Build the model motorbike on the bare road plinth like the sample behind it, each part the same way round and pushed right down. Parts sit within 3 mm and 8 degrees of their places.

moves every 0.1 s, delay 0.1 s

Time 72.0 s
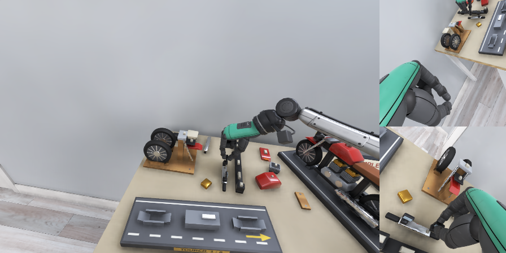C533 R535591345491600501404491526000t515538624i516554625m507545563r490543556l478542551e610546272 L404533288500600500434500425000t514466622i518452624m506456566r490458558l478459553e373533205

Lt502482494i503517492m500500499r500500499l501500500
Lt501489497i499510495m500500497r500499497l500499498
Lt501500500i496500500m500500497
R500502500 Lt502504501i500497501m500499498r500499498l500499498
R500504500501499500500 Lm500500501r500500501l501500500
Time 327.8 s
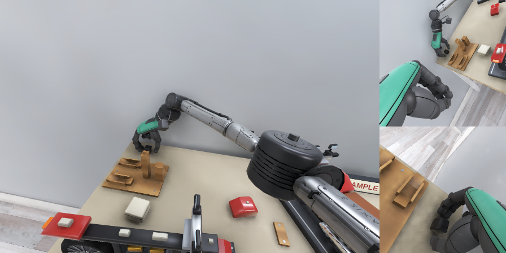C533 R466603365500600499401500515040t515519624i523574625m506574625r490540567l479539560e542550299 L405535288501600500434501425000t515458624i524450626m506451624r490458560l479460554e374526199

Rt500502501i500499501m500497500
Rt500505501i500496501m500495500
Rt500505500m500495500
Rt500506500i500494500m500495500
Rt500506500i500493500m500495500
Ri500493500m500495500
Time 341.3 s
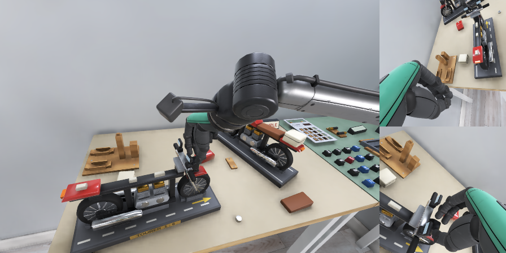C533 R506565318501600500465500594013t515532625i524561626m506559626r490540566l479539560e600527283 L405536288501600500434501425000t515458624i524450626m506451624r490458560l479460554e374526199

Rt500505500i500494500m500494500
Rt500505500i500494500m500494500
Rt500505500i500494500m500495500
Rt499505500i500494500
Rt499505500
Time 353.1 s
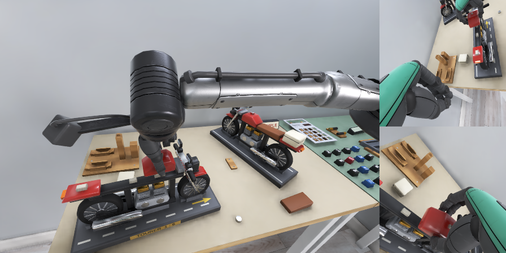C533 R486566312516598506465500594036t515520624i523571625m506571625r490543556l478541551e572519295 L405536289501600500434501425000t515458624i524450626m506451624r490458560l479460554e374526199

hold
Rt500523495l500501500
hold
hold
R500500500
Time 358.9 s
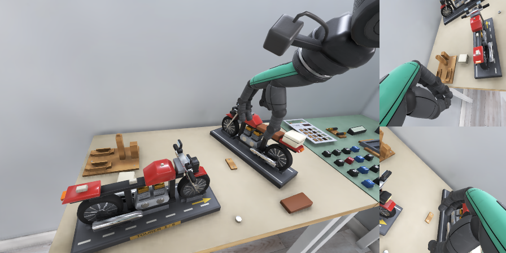C533 R542543318504600501468501595054t515512624i524581625m506581625r490540566l479539559e618531261 L404536289501600500434501425000t515458624i524450626m506451624r490458560l479460554e373526199

R561500497499501503500
R560503496499501501500e517519456
R558509496e512520459
R549525498e508521459
R537540498500500500500e505519459
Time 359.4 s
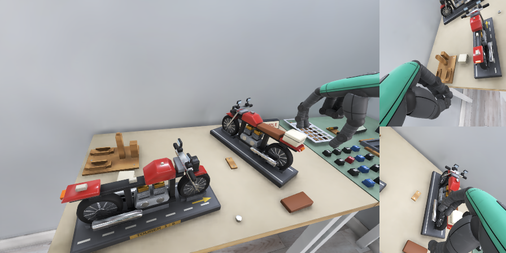C533 R573547316500600500469501595054t515512624i524581625m506581625r490540566l479539559e626541236 L405536288501600500434501425000t515458624i524450626m506451624r490458560l479460554e374526199

R522552498e502515463
R509557499e500509470
R501560500e499505477
R500560500e499504481
R500555499
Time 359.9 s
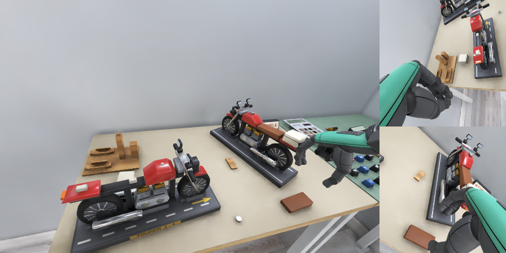C533 R578578316500600499468501595054t515512624i524582625m506581625r490540566l479539559e626546220 L405536288501600500434501425000t515458624i524450626m506451624r490458560l479460554e374526199

R500548500
R499538500
R499527500
R500514500
hold
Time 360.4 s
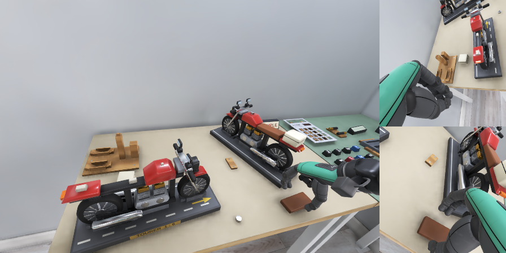C533 R578597316500600499468501595054t515512624i524582625m506581625r490540566l479539559e626545219 L405536288501600500434501425000t515458624i524450626m506451624r490458560l479460554e374526199

hold
hold
R500509500e500503500
R500518500e500502501
R500519500e500502502
R500516500e501500500
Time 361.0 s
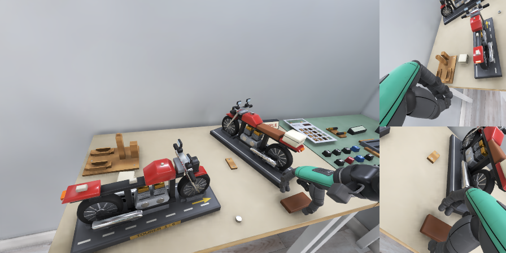C533 R578601316500600499469501595054t515512624i524582625m506581625r490540566l479539559e626545219 L405536288501600500434501425000t515458624i524450626m506451624r490458560l479460554e374526199

R500508500
hold
hold
Rt500503500i500497500m500498500
Rt500506500i500495500m500496500
hold
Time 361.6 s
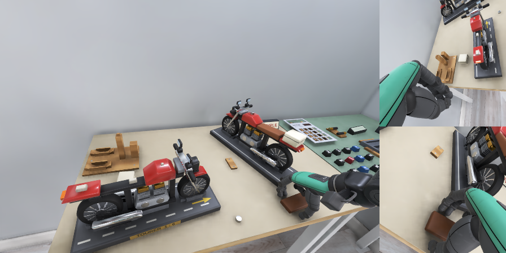C533 R578605316500600499469501595049t515515624i524579625m506579625r490540566l479539559e626545219 L405536289501600500434501425000t515458624i524450626m506451624r490458560l479460554e374526199

Rt500504500i500495500m500496500
Rt500504500i500496500m500496500
R500500500i500496500m500496500
Rt500503500i500496500m500496500
Rt500503500i500496500m500496500
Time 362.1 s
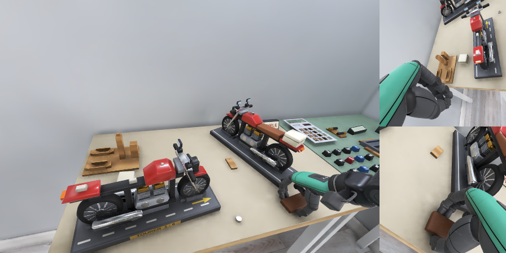C533 R578605316500600499469501595038t515520624i524573625m506573625r490540566l479539559e626545219 L405536289501600500434501425000t515458624i524450626m506451624r490458560l479460554e374526199

Rt500503500i500496500m500496500
Rt499500500i500501500m500501500
Rt500509499i500498500m500498500r500500499l500500499
Rt501517496i499493498m500494498r500500497l500500497
Rt502522494i499489498m499490497l501500497
Rm499489497r500500497
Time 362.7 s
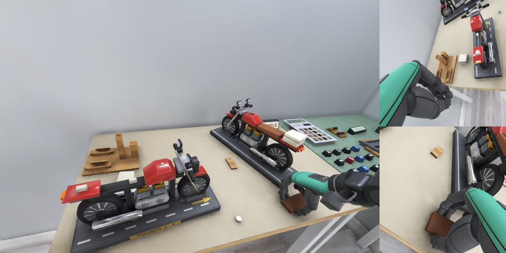C533 R578605316500600499469501595033t515523624i524571625m507572625r490540564l479539558e626545219 L405536289501600500434501425000t515458624i524450626m506451624r490458560l479460554e374526199

R500499500t502521494i499488497m499488496r500500497l501501497
R500494500
R500487500r500500497l500500498
R500483499r500500497l500500498
R500482499
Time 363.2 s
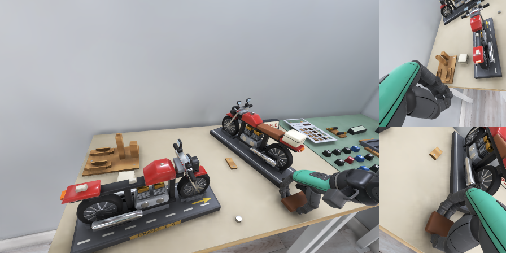C533 R578600316500600499469501595032t515523624i524570625m506571625r490540559l479539554e626545219 L405536289501600500434501425000t515458624i524450626m506451624r490458560l479460554e374526199

R500488500
R500495500r500501498l500501499
hold
hold
Rr499501499l500501499
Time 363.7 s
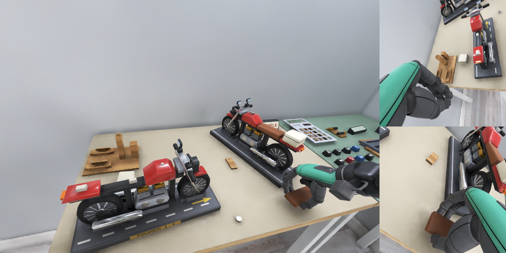C533 R578597316500600499469501595032t515523624i524570625m506571625r490541556l478541551e626545218 L405536289501600500434501425000t515458624i524450626m506451624r490458560l479460554e374526199

hold
R500500500
Rr500502499
R500500500
hold
R500500500
hold
R500493500
R500482500
R500467500e500504500
R500453500e500505503
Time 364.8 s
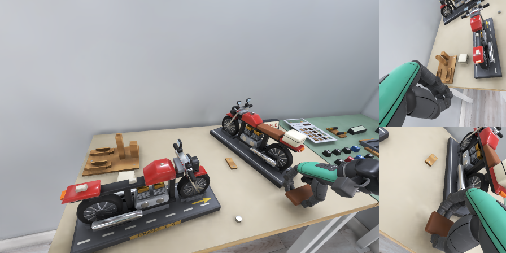C533 R578592316500600499469501595032t515523624i524570625m506571625r490543556l478541551e626545219 L405536289501600500434501425000t515458624i524450626m506451624r490458560l479460554e374526199

R500444500e500502509
R500440499500499500500e500498513
R499441500500494500500e501497519
R498446500500486500500e501496525
R493452499500478500500
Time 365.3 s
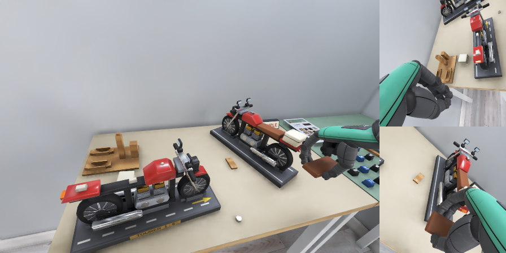C533 R578560316500600500459500591032t515523624i524570625m506571625r490543556l478541551e626545227 L405536289501600500434501425000t515458624i524450626m506451624r490458560l479460554e374526199

R485458498500474500500
R476466498500473500500
R469476498500472500500
R464485497500471500500
R462493496500470500500
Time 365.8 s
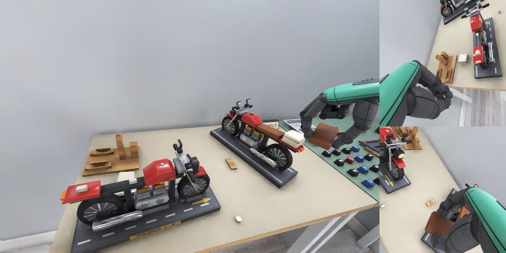C533 R565544315501600500419500559032t515523624i524570625m506571625r490543556l478541551e625538243 L405536289501600500434501425000t515458624i524450626m506451624r490458560l479460554e374526199

R462498496500470500500
R462500496500470500500
R462500496500470500500
R463500497500469500500
R464500497500469501500
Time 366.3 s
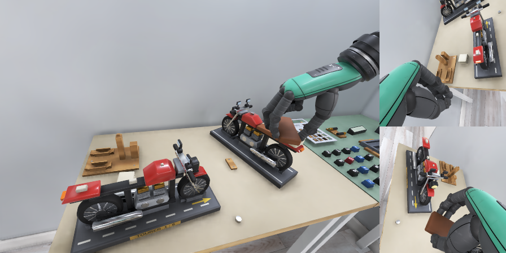C533 R546544313501600501401501511032t515523624i524570625m506571625r490543556l478541551e619532260 L404536289501600500434501425000t515458624i524450626m506451624r490458560l479460554e374526199

R464500496500469501500
R464499496500469500500e474488536
R464499496500469500500e471487536
R464500496500469500500e468488533
R464500497500469500500e464491532
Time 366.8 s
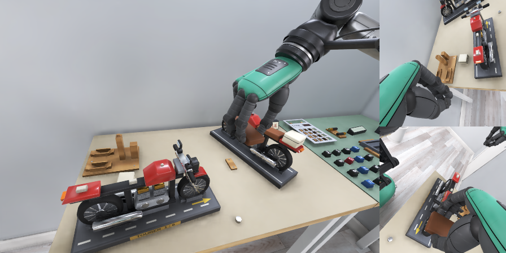C533 R527543311501600501411501454032t515523624i524570625m506571625r490543556l478541551e604525279 L405536289501600500434500425000t515458624i524450626m506451624r490458560l479460554e373526199

R464499497500469500500e459491531
R463500496500469500500
R463499496500469501500
R463500496500470501500
R462500496500470500500e446493518
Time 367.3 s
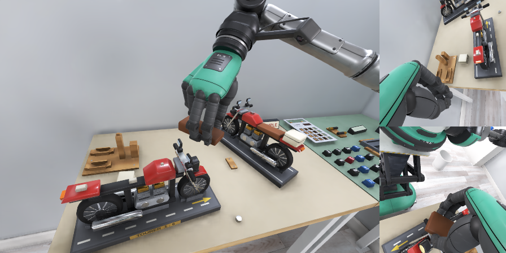C533 R507543309500600500452500412032t515523624i524570625m506571625r490543556l478541551e579522294 L405536288501600500434501425000t515458624i524450626m506451624r490458560l479460554e374526199

R461500496501471500500e443493514
R459500496501471500500e442494508
R458502495500471500500e441480499
R459509495500473500500e443468489 Le500501499
R462517496501474500500e444468483
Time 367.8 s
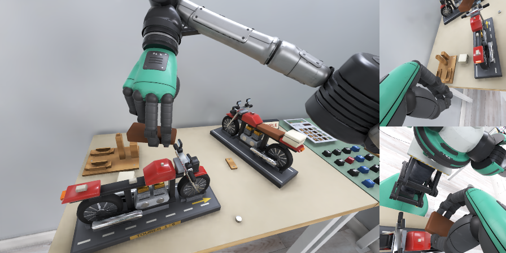C533 R485544307501600499505499400032t515523624i524570625m506571625r490543556l478541551e548513296 L405536288501600500434500425000t515458624i524450626m506451624r490458560l479460554e374526199

R470527497501478500500e453484486
R480535498500484501500e470503495
R489536500500491501500e486510500
R496532500
R500521500
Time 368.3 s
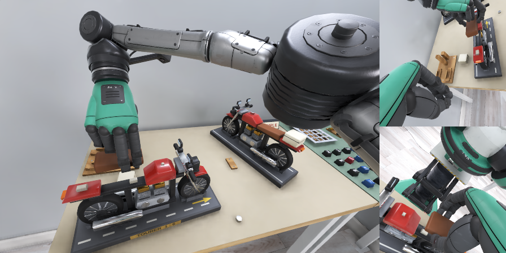C533 R473560306501600499535499406032t515523624i524570625m506571625r490543556l478541551e533513293 L405536288501600500434500425000t515458624i524450626m506451624r490458560l479460554e374526199

hold
hold
R500499499
hold
R500501500
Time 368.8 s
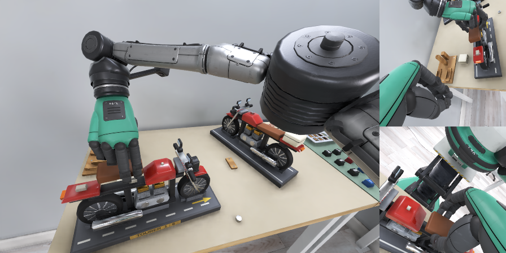C533 R473564306501600499534499406032t515523624i524570625m506571625r490543556l478541551e534514293 L405536288501600500434501425000t515458624i524450626m506451624r490458560l479460554e374526199

R500503500
R500504499
R500504499
R500504499
R500505499500500501500
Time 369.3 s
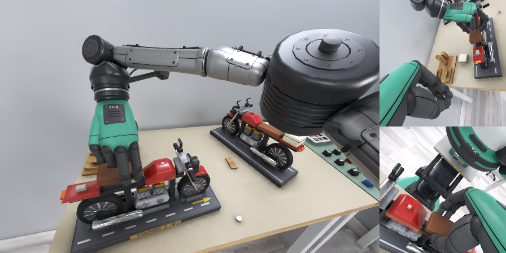C533 R473566306501600499534499406032t515523624i524570625m506571625r490543556l478541551e534515294 L405536288501600500434501425000t515458624i524450626m506451624r490458560l479460554e374526199

R500505500
R500504500
R500504499i498488497m501489496
R500505499
R500505500
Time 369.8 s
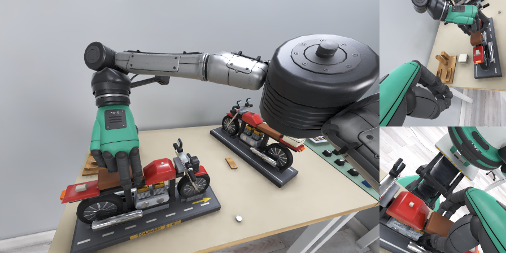C533 R473569306500600499534499406032t515523624i523570625m507571625r490543556l478541551e534516294 L405536288501600500434501425000t515458624i524450626m506451624r490458560l479460554e374526199

R500504500
R500503500
R500502499
R500502499
R501501500
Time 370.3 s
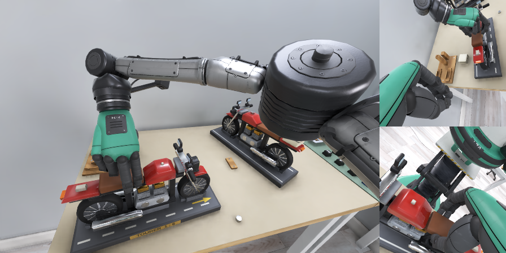C533 R473571306500600499534499406032t515523624i523570625m507571625r490543556l478541551e534517295 L405536288501600500434501425000t515458624i524450626m506451624r490458560l479460554e374526199

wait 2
R500501500t502526493i498486497m499487496
R500503500t503533488i498482495m499484494
R500506500t503534488m499483494
R500507500t504535487i498481494m499482493
R500508500
R500509501
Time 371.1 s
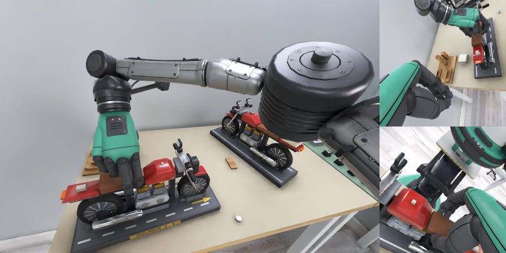C533 R473572306500600499534500406031t515523624i523569625m507570624r490543556l478541551e535517295 L405536289501600500434501425000t515458624i524450626m506451624r490458560l479460554e374526200

R500508501t504536487
R500508500
R500508500
R500508501
R500508501
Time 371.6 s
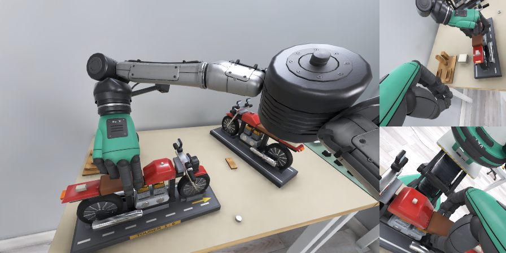C533 R473573306500600499535499406031t515523624i523569625m507570624r490543556l478541551e535518295 L405536288501600500434501425000t515458624i524450626m506451624r490458560l479460554e374526200

R500508501
R500509501
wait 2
R500504501
R500500501500500500500t502528491i499486497m498487496
R500500501t501510498i500495499m499495499
Rt500499500i499500500m501500500
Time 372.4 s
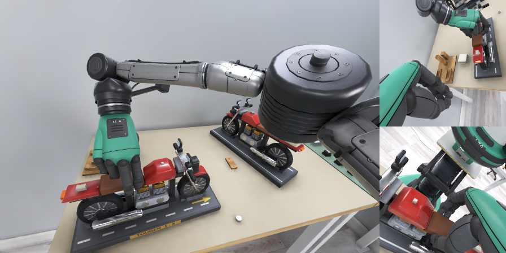C533 R473572306500600499535500406032t515523624i524570625m507571625r490543556l478541551e535518295 L405536288501600500434501425000t515458624i524450626m506451624r490458560l479460554e374526199

Rt500498500i499501500m501501500
Rt500498500i500501500
Rt500498500i500502500m500502500
Rt500494500i500505500m500505500r500499501l500499501
Rt500495500i500507500m499507500r500499502l501498503
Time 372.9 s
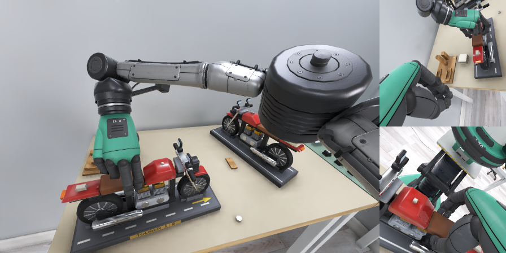C533 R473573306500600499535500406040t515518624i523574625m508574625r490543556l478541551e535518295 L405536288501600500434501425000t515458624i524450626m506451624r490458560l479460554e374526199

Rt500497500i501504500m499504500r500498506l501498505
Ri501501500m499501500r500499504
R500497500t500498500i500502500m500502500
R500488500t500493500i500507500m500507500r500498503l500500502
R500478501r500498503
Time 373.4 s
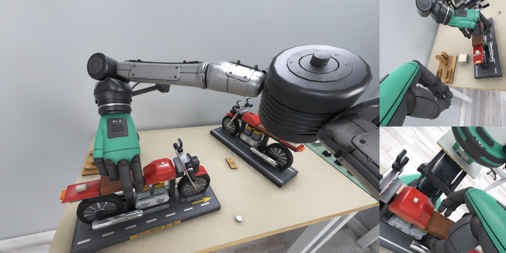C533 R473571306500600499534500406052t515513624i524581625m507581625r490540562l479539556e535517295 L405536288501600500434501425000t515458624i524450626m506451624r490458560l479460554e374526199

R497470505500506500500r500499503l500500502e497489495
R494468509500514500500l500500502e494488495
R490475515500523500500r500501502e494498498
R487484519500529500500e496508502
R487492521500532500500e500512504
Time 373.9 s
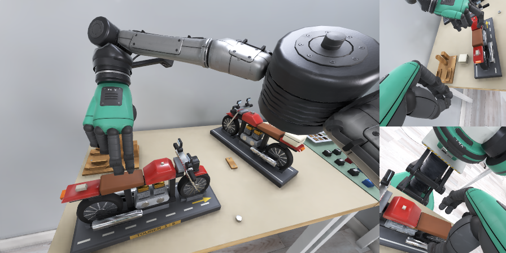C533 R468558313500600500504500400061t515508624i524585625m507585625r490540565l478539559e533516294 L405536289501600500434501425000t515458624i524450626m506451624r490458560l479460554e374526199

R487498521500533500500e503511505
R487500521500534500500e507511506
R488502520500534500500
R489507518500534500500
R489510517500533500500
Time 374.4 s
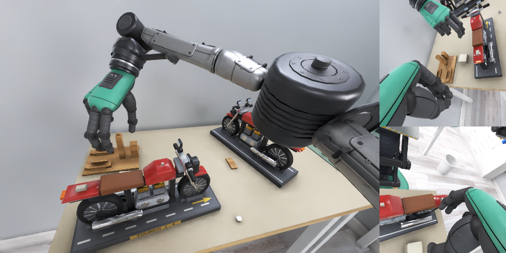C533 R462557322501600500449500414061t515508624i524585625m507585625r490540566l478539559e537520296 L405536288501600500434501425000t515458624i524450626m506451624r490458560l479460554e374526199

R490515515500533500500
R492519513501533500500
R495523509501533501500
R497527506501532501500
R498533503500527501500
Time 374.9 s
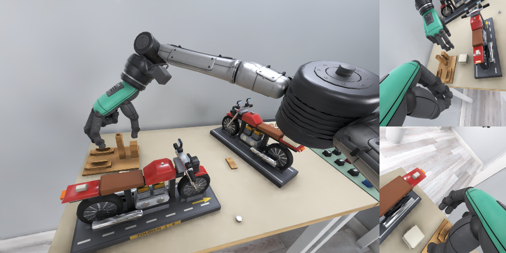C533 R458567329501600499408500460061t515508624i524585625m507585625r490540566l478539559e550522299 L405536288501600500434501425000t515458624i524450626m506451624r490458560l479460554e374526199

R499539500500521500500e517504501
R500543499500512500500e508508502
R500542500e503514502
R500536499
R500526500501500500500
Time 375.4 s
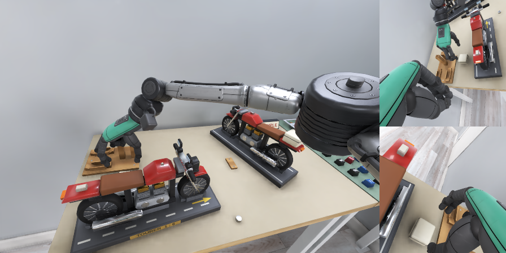C533 R457590330500600499401500485061t515508624i524585625m507585625r490540566l478539559e554528300 L405536289501600500434501425000t515458624i524450626m506451624r490458560l479460554e374526199

R500514499
R500504499
hold
hold
hold
R501510500
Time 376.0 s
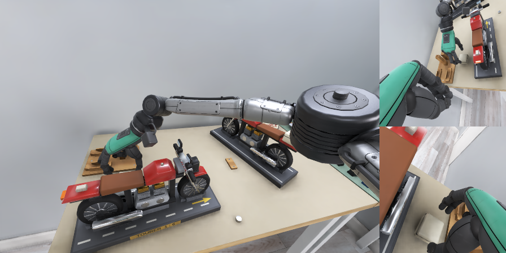C533 R457594330501600499401501485061t515508624i524585625m507585625r490540566l478539559e554530300 L405536289501600500434501425000t515458624i524450626m506451624r490458560l479460554e374526199

R501519499
R501521499
R500517500
R500510500
hold
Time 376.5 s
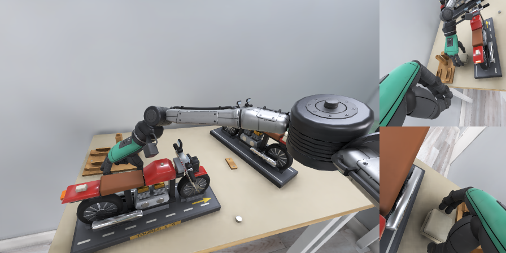C533 R457603330501600499401500485061t515508624i524585625m507585625r490540566l478539559e553535300 L405536289501600500434501425000t515458624i524450626m506451624r490458560l479460554e374526199

hold
Rt500504500i500497500m500497500
Rt500506500i500495500m500495500
Ri500495500
Rt500505500i500495500m500495500
Rt500504500i500495500m500495500
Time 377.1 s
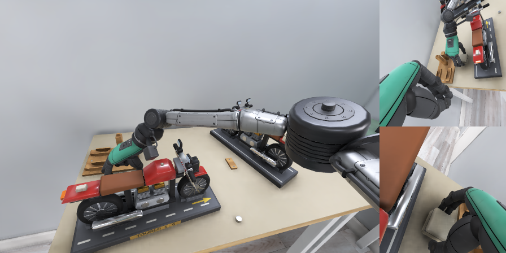C533 R457603330501600499401500485050t515514624i524579625m507580625r490540566l478539559e553535300 L405536289501600500434501425000t515458624i524450626m506451624r490458560l479460554e374526199

Rt500504500i500495500m500495500
Rt500504500i500495500m500495500
Rt500499500i500495500m500495500
Rt500504500i500499500m500499500
Rt501514498i499496499m499496499r500500498l501500499
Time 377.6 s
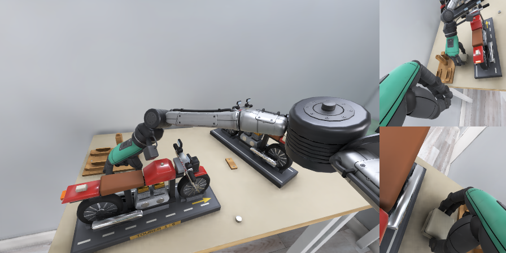C533 R457603330501600499401500485044t515515624i524574625m507574625r490540566l478539559e553535300 L405536289501600500434501425000t515458624i524450626m506451624r490458560l479460554e374526199

Rt502523495i499492498m499493497r500500497l501500497
Rt502523495i499490498m499490497
Rt501523495i499487498m500488497r500500497l501500497
Rr500500497
R500499499l500501498e500496500
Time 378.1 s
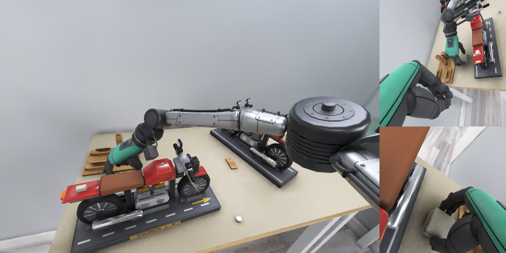C533 R457603330501600499401500485040t515519624i524574625m506575625r490540562l479539556e553535300 L405536289501600500434501425000t515458624i524450626m506451624r490458560l479460554e374526199

R501494499r500500497l500500498e500493500
R500487500
R500481501r500501497l500501498
R500481500
R500488499
